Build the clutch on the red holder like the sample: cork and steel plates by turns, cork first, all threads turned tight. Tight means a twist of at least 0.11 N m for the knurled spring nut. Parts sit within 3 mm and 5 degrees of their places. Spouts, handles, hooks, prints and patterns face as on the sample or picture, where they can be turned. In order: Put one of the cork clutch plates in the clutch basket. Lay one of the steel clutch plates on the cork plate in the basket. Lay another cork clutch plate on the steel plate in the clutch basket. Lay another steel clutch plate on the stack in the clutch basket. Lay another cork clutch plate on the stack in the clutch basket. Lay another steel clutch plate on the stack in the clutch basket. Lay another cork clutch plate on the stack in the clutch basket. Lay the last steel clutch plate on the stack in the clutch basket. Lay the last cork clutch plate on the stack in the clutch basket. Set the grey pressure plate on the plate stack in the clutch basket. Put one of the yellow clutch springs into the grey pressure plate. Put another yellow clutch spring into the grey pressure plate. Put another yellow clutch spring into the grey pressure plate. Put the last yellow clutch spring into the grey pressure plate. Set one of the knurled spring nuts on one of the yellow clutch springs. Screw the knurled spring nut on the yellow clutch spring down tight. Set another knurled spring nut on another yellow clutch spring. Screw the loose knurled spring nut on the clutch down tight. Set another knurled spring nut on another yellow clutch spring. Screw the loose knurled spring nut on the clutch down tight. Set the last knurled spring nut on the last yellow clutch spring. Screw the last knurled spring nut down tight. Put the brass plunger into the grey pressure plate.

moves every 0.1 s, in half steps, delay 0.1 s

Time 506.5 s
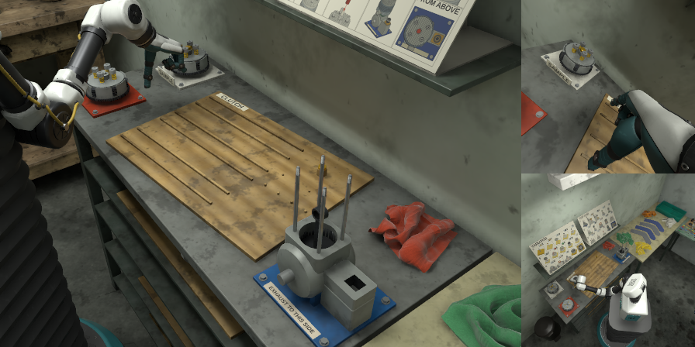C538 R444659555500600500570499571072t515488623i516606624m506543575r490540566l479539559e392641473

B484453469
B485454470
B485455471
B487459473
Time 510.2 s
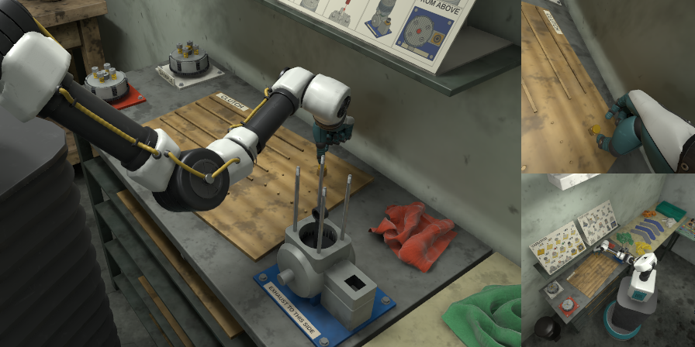C538 R537670488500600500529500596019t515523624i515571625m506543574r490540566l478539560e474626409

R494532501
R497528500
R497522498
R498512499
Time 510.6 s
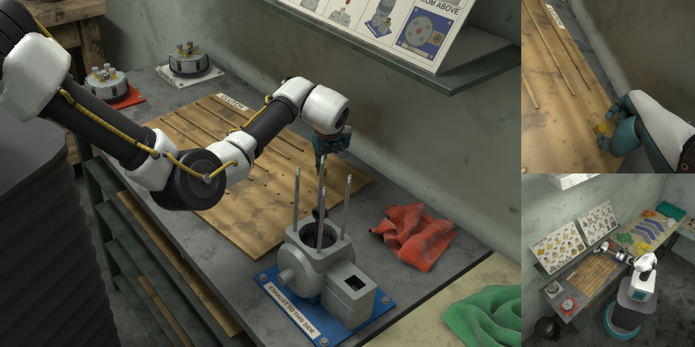C538 R537676488500600500528500596020t515523624i515571625m506543574r490540566l478539560e473627411

R497506498
hold
hold
R497496500
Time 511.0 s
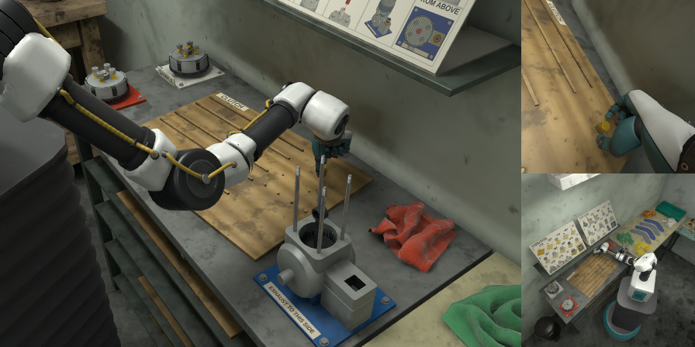C538 R537679488500600500528500596020t515523624i515571625m506543574r490540566l478539560e472628412

Rt500505500i500496500
Rt500511500i500490500
Rt500511500
Rt500510500i501490500
Rt500501500i500498500l501500499
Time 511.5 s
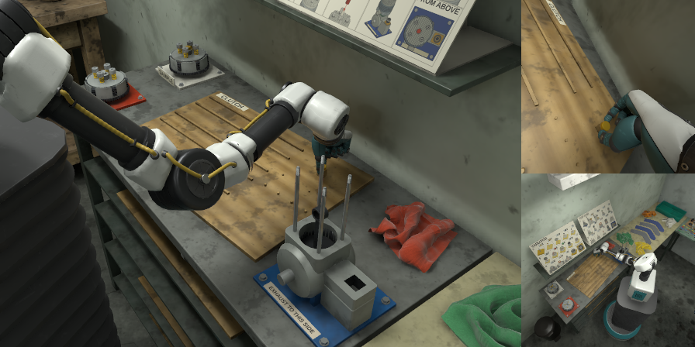C538 R537679488500600500528500596007t515532624i515563625m506543574r490540566l478539560e472628412

Rt500504498i501495498m500500498r500500498l501500498
Rt500509496i501491496m500500497r500500497l501500497
Rt501509497
Rt501510497i501491497m500500497r500500497l500500497
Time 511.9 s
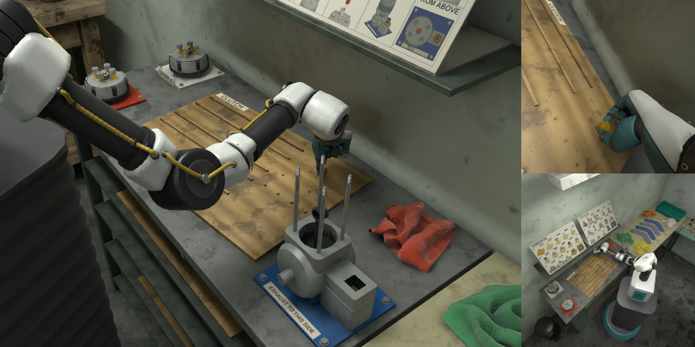C538 R537679488500600500528500596005t515533623i516561625m506544572r490540564l479539558e472628412

Rm500500497r500500497
Rm500500497l500500498
Rm500500497r500500497l501501498
hold
Rm500500497r500501497l500501498
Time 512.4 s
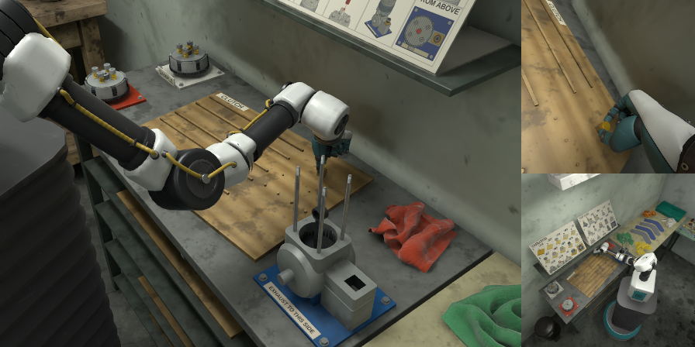C538 R537679488500600500528500596005t515533623i516561624m507544568r490540560l479540554e472628412

hold
Rm500500497r500501498l500500498
R496494499
hold
Rm500501498r499501499l500501499
